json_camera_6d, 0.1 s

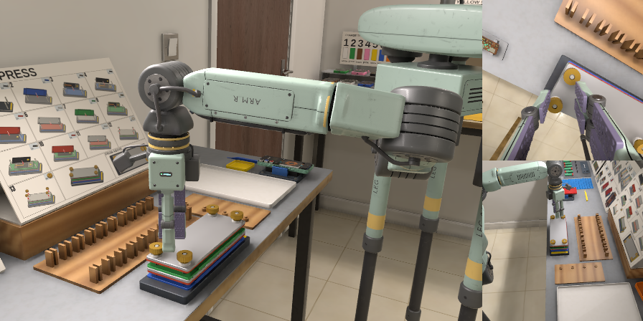R -116 122 754, -3 95 31, -3 -31 95, 35. Base. Camera 1306, 3 -95 -31
{"arm": {"position": [-0.116, 0.122, 0.754], "rotation": [-0.999, -0.024, -0.037, -0.028, -0.307, 0.951], "gripper": 0.035}, "base": [0.000, 0.000, 0.000]}

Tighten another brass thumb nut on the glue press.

{"arm": {"position": [-0.110, 0.123, 0.752], "rotation": [-0.869, 0.124, -0.479, -0.494, -0.281, 0.823], "gripper": 0.035}, "base": [0.000, 0.000, 0.000]}
